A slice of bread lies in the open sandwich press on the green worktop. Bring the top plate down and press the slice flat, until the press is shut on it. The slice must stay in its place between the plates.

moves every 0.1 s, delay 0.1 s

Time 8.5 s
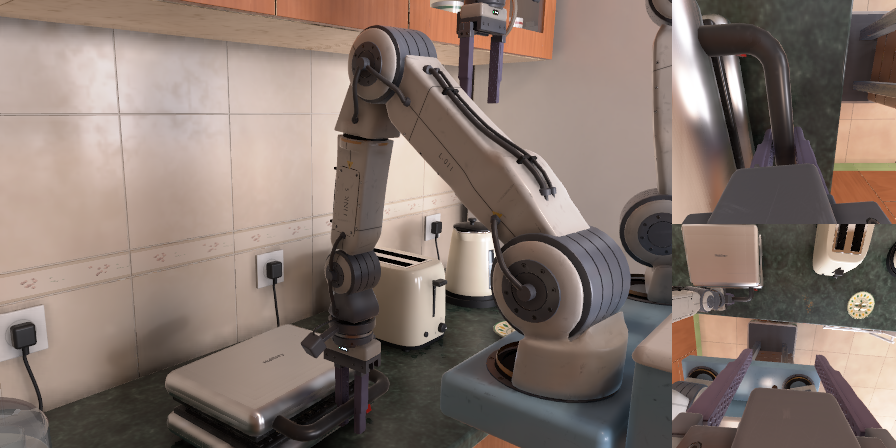C511 R560497484500600500569500572080e621460453 L507621446500600501578501437022e519486432

L499507501
L499507501
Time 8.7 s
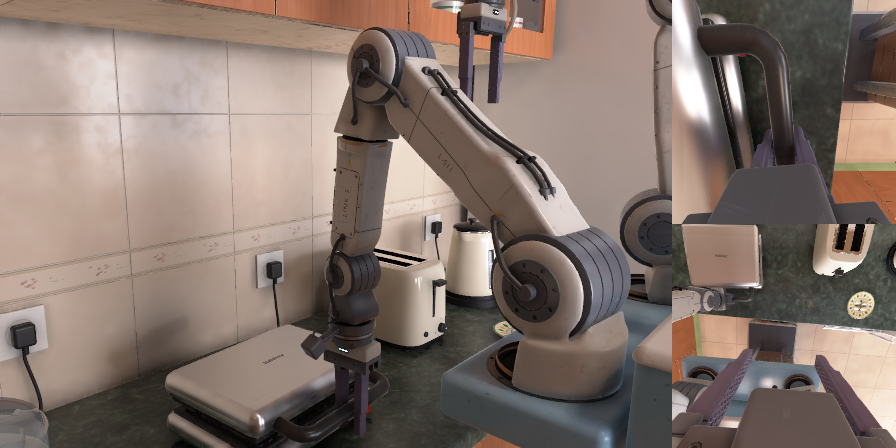C511 R560497484500600500569500572080e621460453 L507622446500600500578500437022e518487433

L499506501
L499506501
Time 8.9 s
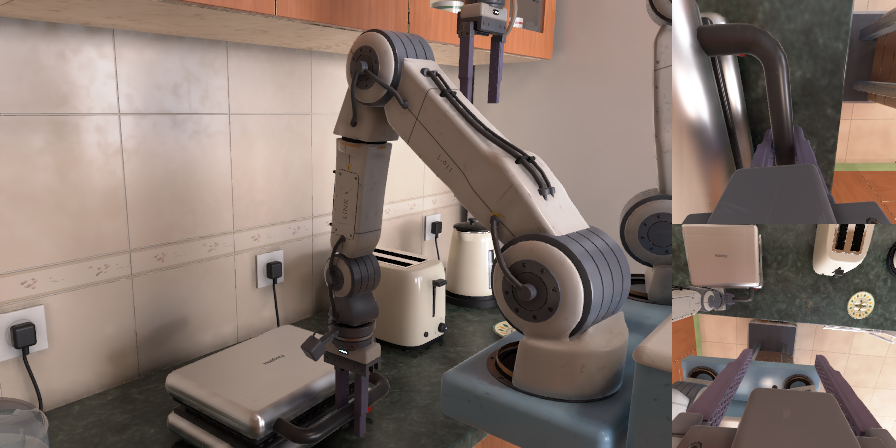C511 R560497484500600500569500572080e621460453 L507622446500600500578500437022e518487433

L499506501
L499507501
hold
L499508501
